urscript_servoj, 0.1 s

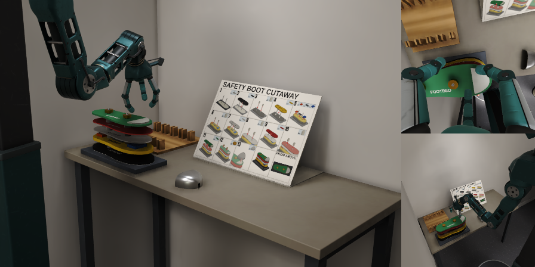R joints -3 10 106 22 -70 143, 531 61 275, 23 -2 -97, -76 -62 -17, 73, tips 0 -58 154, 22 13 152, -44 25 155. Torso joints 839. Base. Camera -850 -1052 662, 81 52 -27, 54 -84 0
servoj([-0.0597, 0.1752, 1.8537, 0.3756, -1.2253, 2.4964])
rq_move(129)
set_thumb([0.000, -0.058, 0.154])
set_index([0.022, 0.013, 0.152])
set_middle([-0.044, 0.025, 0.155])
set_torso([0.839])
set_base([0.000, 0.000, 0.0000])

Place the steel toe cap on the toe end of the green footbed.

servoj([-0.0593, 0.1756, 1.8528, 0.3760, -1.2251, 2.4959])
rq_move(101)
set_thumb([0.000, -0.067, 0.152])
set_index([0.022, 0.012, 0.152])
set_middle([-0.058, 0.033, 0.153])
set_base([0.000, 0.000, -0.0002])
